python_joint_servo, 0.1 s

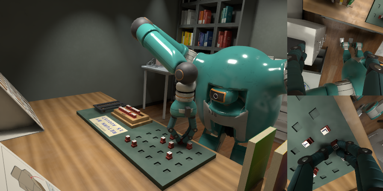R joints 142 48 -112 109 -65 61 119, 440 -49 43, -6 0 -100, -74 67 5, 5, tips 0 -12 145, 12 12 147, -12 9 146. L joints 150 97 -72 118 -46 115 -26, 329 277 321, 0 -1 -100, -1 -100 1, 126, tips 0 75 145, 12 -74 147, -12 -74 147. Torso joints 366. Base. Camera 1002 219 376, -75 -60 -29, -63 77 4
right.servo_j([2.480, 0.846, -1.950, 1.908, -1.138, 1.073, 2.078])
right.gripper.move(0.005)
right.move_thumb(0.000, -0.012, 0.145)
right.move_index(0.012, 0.012, 0.147)
right.move_middle(-0.012, 0.009, 0.146)
left.servo_j([2.623, 1.685, -1.264, 2.059, -0.808, 2.005, -0.446])
left.gripper.move(0.126)
left.move_thumb(0.000, 0.075, 0.145)
left.move_index(0.012, -0.074, 0.147)
left.move_middle(-0.012, -0.074, 0.147)
torso.move(0.366)
base.move(0.000, 0.000, 0.000)

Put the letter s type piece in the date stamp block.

right.servo_j([2.505, 0.867, -1.933, 1.910, -1.111, 1.106, 2.065])
right.gripper.move(0.000)
right.move_thumb(0.000, -0.006, 0.143)
right.move_index(0.012, 0.006, 0.145)
right.move_middle(-0.012, 0.006, 0.145)
